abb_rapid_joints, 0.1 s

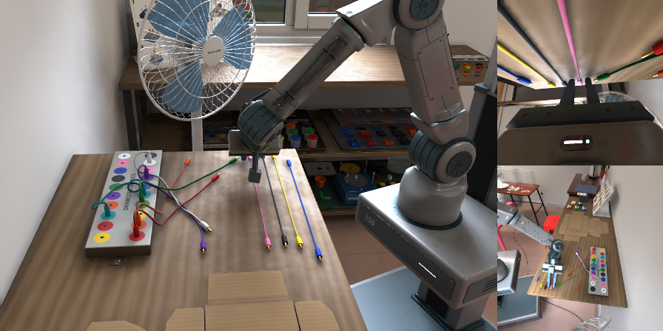R joints 6 20 -3 115 -49 65 -49, 440 -219 16, -24 -67 -71, 94 -35 1, 19. Torso joints 303. Camera 869 646 545, -38 -78 -50, -90 43 2
MoveAbsJ [6.4,20.3,-3.4,115.2,-48.8,64.8,-49.5], vmax, fine, tool0;
g_MoveTo 19.2;
Set_torso [302.7];

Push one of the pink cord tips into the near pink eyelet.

MoveAbsJ [6.5,20.6,-3.4,115.2,-48.7,64.5,-49.6], vmax, fine, tool0;
g_MoveTo 19.4;
